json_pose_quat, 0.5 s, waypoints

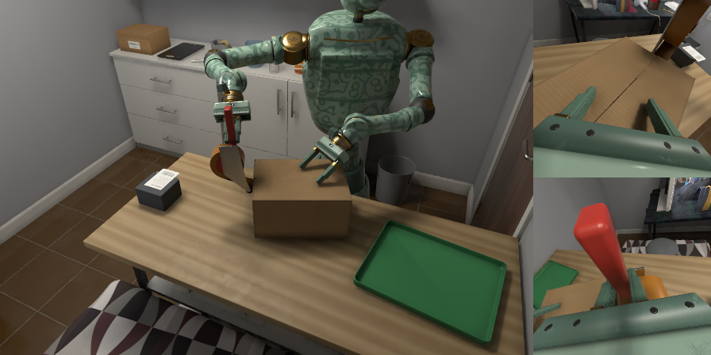R 583 -441 318, 85 3 -52, 0 -100 -6, 22. L 567 -195 179, 42 -71 -57, -86 -51 0, 88. Base. Camera 1591 -293 919, -80 -4 -60, -3 100 -2
{"right": {"position": [0.583, -0.441, 0.318], "rotation": [0.028, -0.872, 0.015, -0.488], "gripper": 0.022}, "left": {"position": [0.567, -0.195, 0.179], "rotation": [0.231, 0.769, -0.438, 0.403], "gripper": 0.088}, "base": [0.000, 0.000, 0.000]}

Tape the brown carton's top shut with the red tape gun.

{"right": {"position": [0.584, -0.438, 0.360], "rotation": [0.047, -0.871, 0.024, -0.489], "gripper": 0.000}, "left": {"position": [0.567, -0.194, 0.171], "rotation": [0.226, 0.774, -0.440, 0.396]}}
